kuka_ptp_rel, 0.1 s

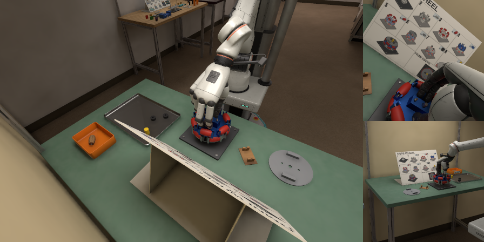R joints -8 -3 108 -28 45 13, 623 64 94, 2 -1 -100, 99 -13 2, 34, tips 21 39 176, 34 94 179, 9 94 178, -14 58 85, -31 57 77. Torso joints 299. Camera 1068 231 555, -59 -40 -71, -52 85 -5

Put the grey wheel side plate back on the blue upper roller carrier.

PTP_REL {A1 -0.01, A2 -0.20, A3 -0.68, A4 0.00, A5 1.00, A6 -0.64}
GRIP(33.7)
SET_ring({ring_x 0.0, ring_y -1.0, ring_z 0.5})
SET_little({little_x 0.0, little_y 0.1, little_z 0.9})
